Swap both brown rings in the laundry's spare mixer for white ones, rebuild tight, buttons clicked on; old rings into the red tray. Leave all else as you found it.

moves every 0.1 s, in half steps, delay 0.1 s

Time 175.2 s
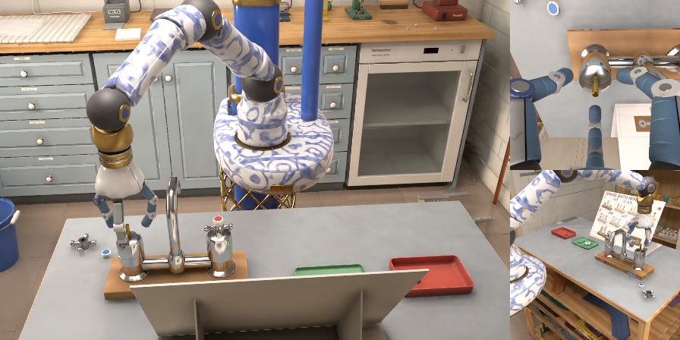C530 R433661466500600500589500455060t500462646i533519647m467519647e466575537

R500518500t500504500i496498500m504498500
Ri496498499m504498499
Rt500513496i484491494m516491494
Rt500521492i473485487m527485487
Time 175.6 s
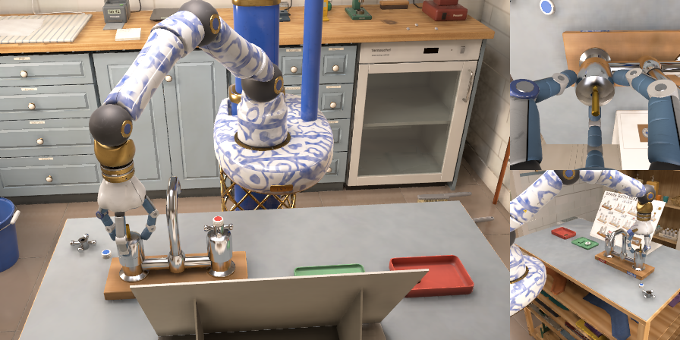C530 R433666466500600500589500455051t500466646i529516647m471516647e466577536

Ri475486488m525486488
Rt500517494i477487490m523487490
Rt500515495i479489491m521489491
R500498500t500513495i481490492m519490492
R500486500t500512496i482491493m518490493
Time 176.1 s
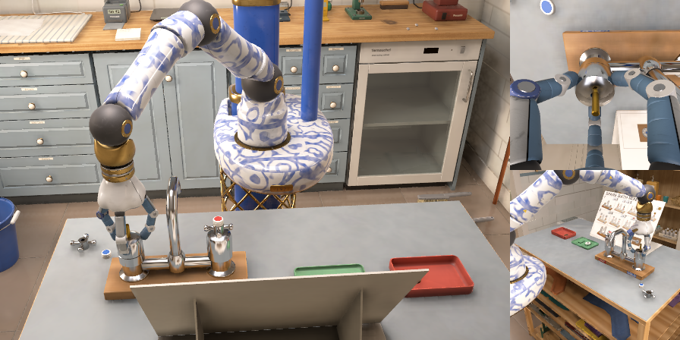C530 R433666466500600500589500455045t500469646i527515646m473515646e466577536

R501470502m517491493
R501446502
R501428502
R500426500t500512496i483491493
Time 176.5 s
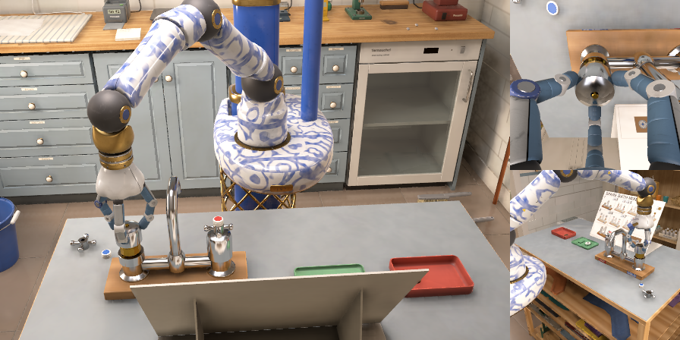C530 R433658466500600500589500455046t500469646i527515646m473515646e467575537

R498436501
R490458502
R477478507
R458506513
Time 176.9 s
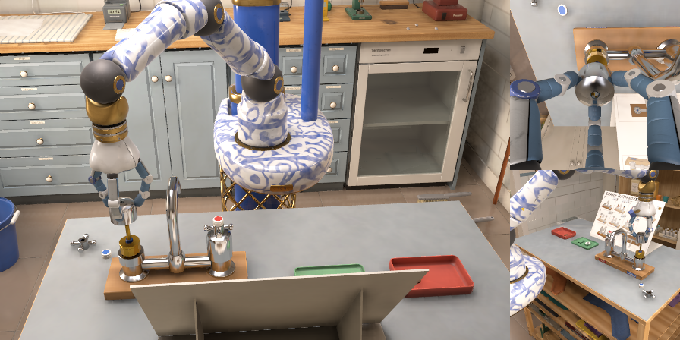C530 R431646467500600500589500455046t500469646i527515646m473515646e468572539

R440530517
R427550519
R425564520
R432572519
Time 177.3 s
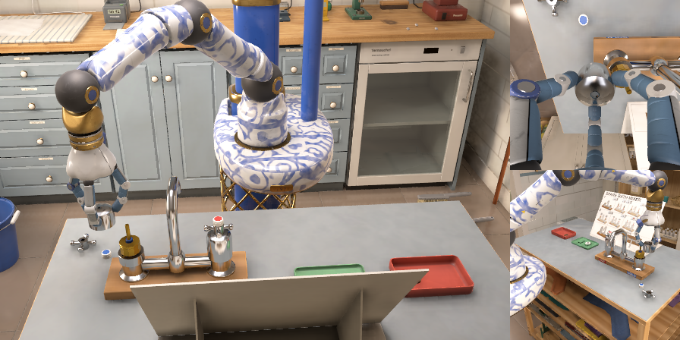C530 R419652470500600500589500455046t500469646i527515646m473515646e461577539

R438580518
R445586515
R457588511
R471584509
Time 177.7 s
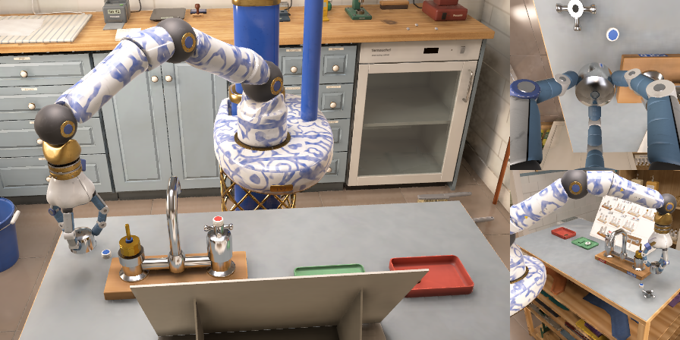C530 R404672474500600500590500455046t500469646i527515646m473515646e452586537

R485572505
R494552501
R498530501t500509497i487494495m513494495
R500512500t500503499i495498499m504498499
